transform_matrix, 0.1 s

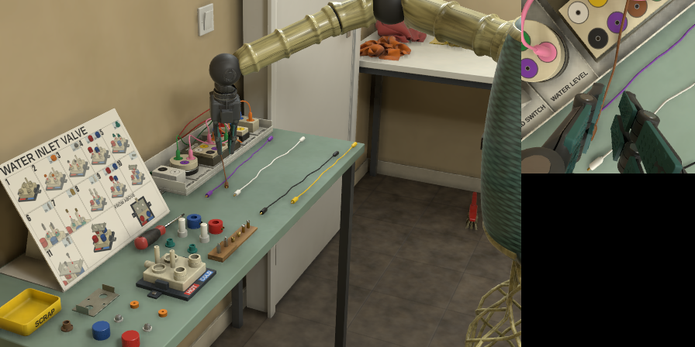R 929 -178 97, 9 -11 -99, -83 -56 -1, 20. Base. Camera -23 1583 906, 39 -82 -41, -90 -43 0
matrix: 0.554 -0.828 0.088 0.929 -0.821 -0.561 -0.109 -0.178 0.140 -0.012 -0.990 0.097; gripper: 0.020
base: 0.000 0.000 0.000

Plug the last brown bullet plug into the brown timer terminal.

matrix: 0.498 -0.867 0.012 0.922 -0.867 -0.498 -0.024 -0.153 0.026 0.001 -1.000 0.067
